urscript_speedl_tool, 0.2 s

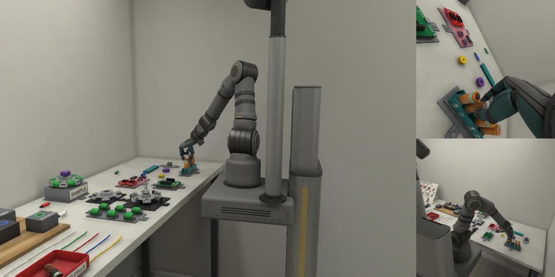R -100 365 1607, 5 97 26, -96 -3 28, 7, tips 13 24 105, 13 51 106, 6 37 57. Base. Camera 436, 0 16 99, 100 0 0

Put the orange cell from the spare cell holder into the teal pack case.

speedl(in_tool([0.000, 0.000, 0.000, 0.00, 0.00, 0.00]), a=5)
rq_move(224)
set_thumb([-0.004, -0.020, 0.002])
set_index([-0.001, 0.022, 0.003])
set_middle([0.000, 0.000, 0.000])
set_base([0.000, 0.000, 0.00])
